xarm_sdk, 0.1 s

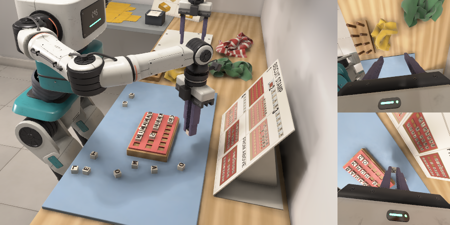R 548 -249 94, 0 -1 -100, 69 -73 1, 17. L 481 226 204, 0 0 -100, 100 -2 0, 77. Base. Camera 602 -1035 664, -13 83 -55, 98 19 5
right.set_servo_cartesian([547.8, -249.2, 93.9, 179.6, 0.3, 43.3])
right.set_gripper_position(113)
left.set_servo_cartesian([481.5, 226.4, 203.9, 179.9, -0.1, 89.1])
left.set_gripper_position(508)
base.move(0.0, 0.0, 0.0)

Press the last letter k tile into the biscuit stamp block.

right.set_servo_cartesian([536.6, -239.4, 92.9, 180.0, 0.5, 23.3])
right.set_gripper_position(0)
left.set_servo_cartesian([481.3, 226.7, 204.0, 179.9, -0.2, 89.0])
base.move(0.1, 0.0, 0.0)
